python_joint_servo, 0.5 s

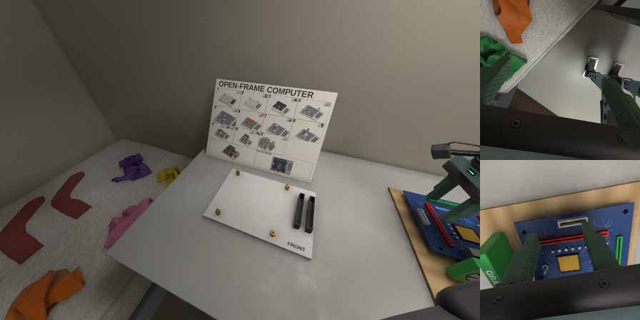R joints 119 99 -78 116 94 -98 -46, 352 -526 100, -1 0 -100, 89 -46 -1, 51. L joints 127 94 -84 124 -84 99 -150, 358 460 102, -1 0 -100, 0 -100 0, 110. Torso joints 326. Base. Camera 223 -14 434, 74 -13 -66, -17 -99 0
right.servo_j([2.076, 1.733, -1.360, 2.018, 1.649, -1.707, -0.802])
right.gripper.move(0.051)
left.servo_j([2.212, 1.648, -1.469, 2.162, -1.469, 1.724, -2.620])
left.gripper.move(0.110)
torso.move(0.326)
base.move(0.000, 0.000, 0.000)

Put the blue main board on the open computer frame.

right.servo_j([2.149, 1.893, -1.493, 1.899, 1.593, -1.665, -1.045])
left.servo_j([2.203, 1.648, -1.479, 2.162, -1.478, 1.712, -2.621])
torso.move(0.331)
